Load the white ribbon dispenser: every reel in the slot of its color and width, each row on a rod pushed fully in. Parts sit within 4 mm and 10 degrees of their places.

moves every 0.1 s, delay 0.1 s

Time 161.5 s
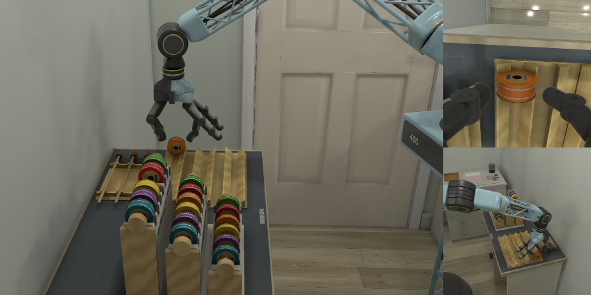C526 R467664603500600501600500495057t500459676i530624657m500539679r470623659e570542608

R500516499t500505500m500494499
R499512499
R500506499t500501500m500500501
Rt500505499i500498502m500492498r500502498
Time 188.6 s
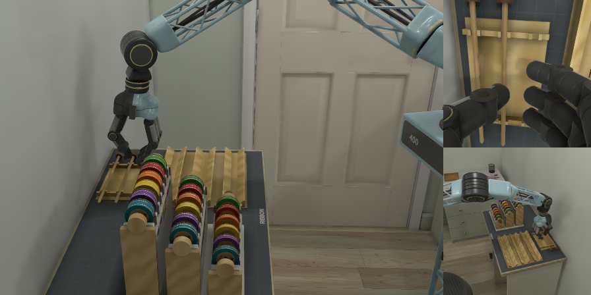C526 R441662570490600499599510495015t500480676i530518678m500518678r470518678e551544591

R495509502
hold
hold
hold
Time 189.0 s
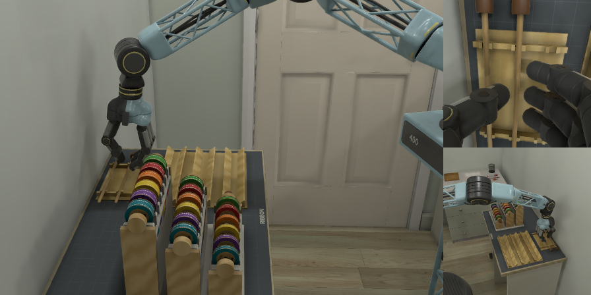C526 R437666572490599500599510495015t500480676i530518678m500518678r470518678e548548590

hold
hold
R500504499
R499508499500499500500
R499515499
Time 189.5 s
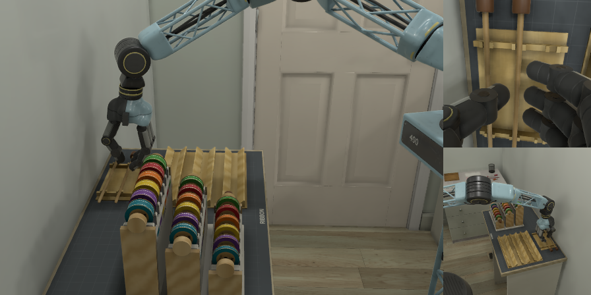C526 R437666572489599501599511495015t500480676i530518678m500518678r470518678e548548590

R498518499e495513502
R499517499
R499512500t500501500i500499500m500498500r500498500
R499506500t500505500i500495500m500495500r500494500
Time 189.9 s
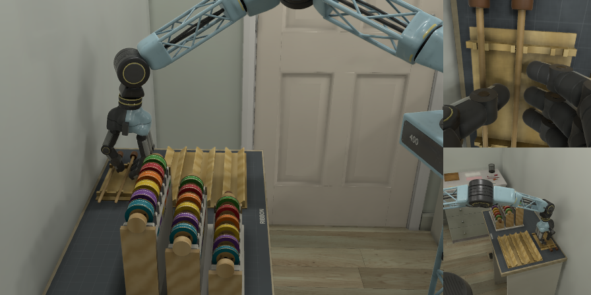C526 R437673571490599500599510496015t500480676i530518678m500518678r470518678e546553590

hold
R500501500t500504500i500495500m500495500r500494500
Rt500505500i500495500m500495500r500494500
Rt500502500i500495500m500495500r500494500
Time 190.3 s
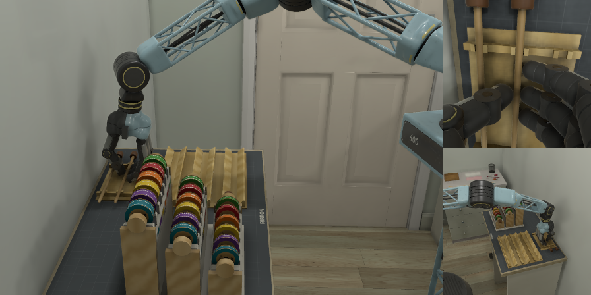C526 R437675571489599500599511496006t500484676i530514678m500513678r470513678e546554590

Rt500499500i500495500m500499500r500499499
Rt500507497i500497499m500496498r500495498
Rt500516493i500494497m500492496r500491496
R500499500t500522490i500491495m500489495r500488495
R500492500i500490495
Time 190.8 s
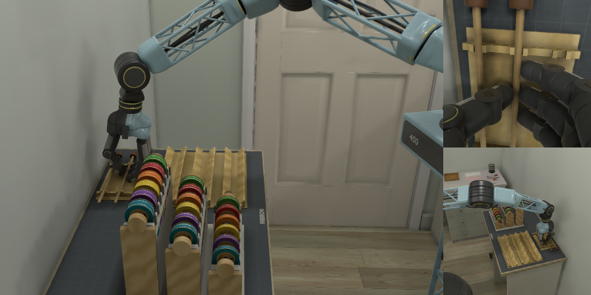C526 R437675571489599500599511496003t500485676i530511678m500511678r470511679e546553590

R502483500500500499500m500489495r500488494
R509469498500500498500r500488495
R518460495500500498500
R533463489500500497500e524464504
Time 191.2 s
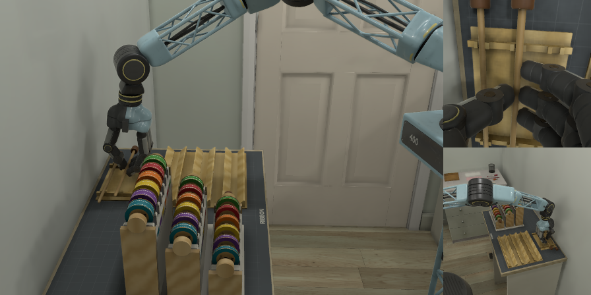C526 R437670571490600500599510496001t500486675i530511678m500511678r470510678e548549590

R545473485500499497500
R552481484500499496500
R553482483
R553483482499500496500
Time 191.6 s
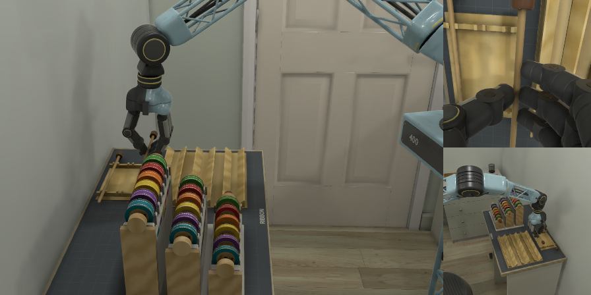C526 R452656567493600501600507496001t500486675i530511678m500511678r470510678e559533591

R553484483499500496500e530469501
R551485484499500496500e529472500
R547486483499500496500e526474497
R531490482e515482494
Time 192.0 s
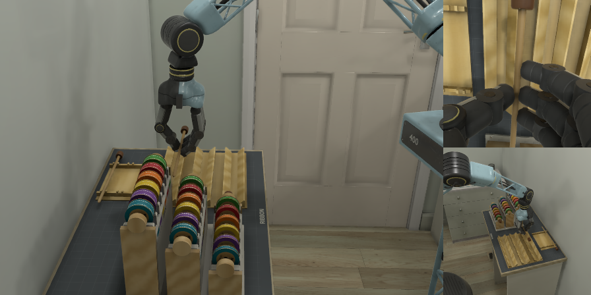C526 R474649560497600501600503496001t500486675i530511678m500511678r470510678e572518591

R514496483e504492494
R504500489e499499497
hold
hold
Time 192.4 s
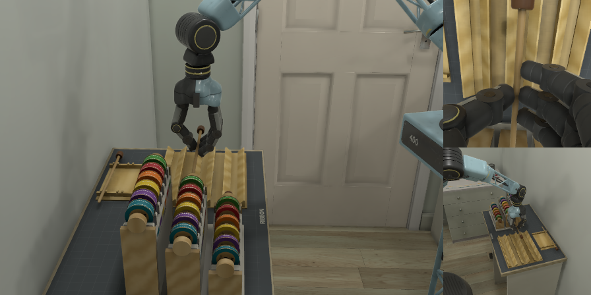C526 R485646553499600500600501496001t500486675i530511678m500511678r470510678e576513588

hold
R499499495
R500498491
R500499489
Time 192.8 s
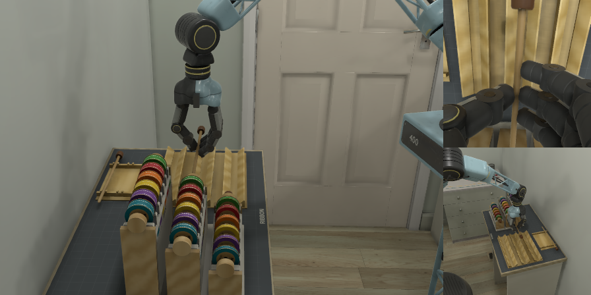C526 R486646553500600500600500496001t500486675i530511678m500511678r470510678e576513588

R500500489
R499500489
R499500487
R499500483500499500500
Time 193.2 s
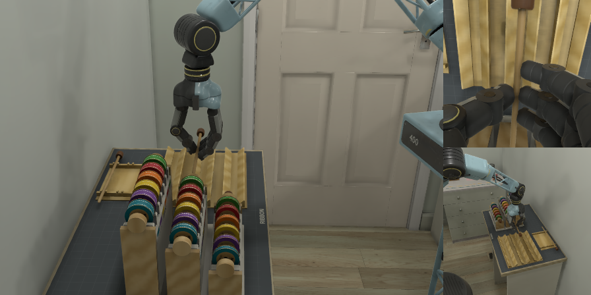C526 R485646547500600500600500496001t500486675i530511678m500511678r470510678e574512586

R499500477
R499499473
R500500477i500496499m500489496r500495498
R500500480m500488496
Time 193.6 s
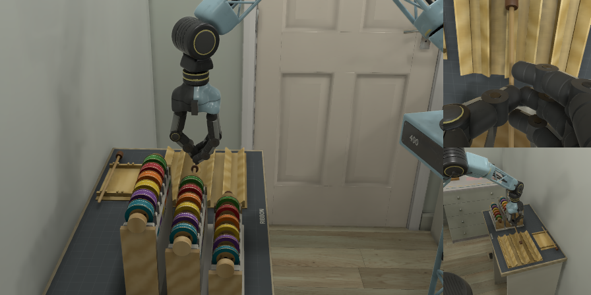C526 R485646541500600500600500497000t500493673i530503674m500510677r470501675e571512583

R499500483t500513493m500487496r500498500
Ri500499500
R500500499i500499500
Rt500513493i500499500
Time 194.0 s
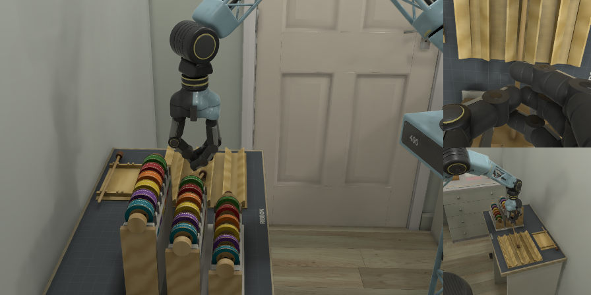C526 R485646533500600500600500497000t500494673i530500674m500511678r470498674e569511579

Rt500510495i500500501m500488496r500501500
Rt500504498i500504502m500492498r500504502
Rt500499500i500506503m500495499r500506503
Rt500496501i500507502m500497499r500507503
